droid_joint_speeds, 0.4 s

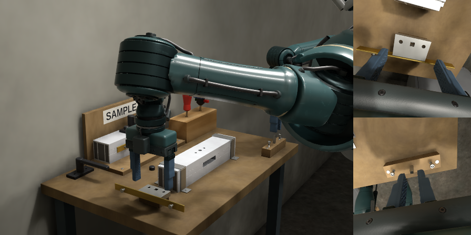R joints 97 69 -102 133 -92 84 -117, 328 -253 78, 0 0 -100, 1 -100 0, 20. L joints 111 49 -123 111 -82 70 -34, 425 226 62, -2 0 -100, -100 0 2, 82. Torso joints 370. Base. Camera -158 971 497, 54 -79 -29, -82 -57 0

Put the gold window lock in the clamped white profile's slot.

[-0.07, -0.02, -0.03, -0.02, -0.08, -0.05, 0.01, 0.82, -0.05, -0.02, -0.01, -0.03, -0.04, -0.04, 0.01, 0.25, 0.000, 0.000, 0.000, 0.000]
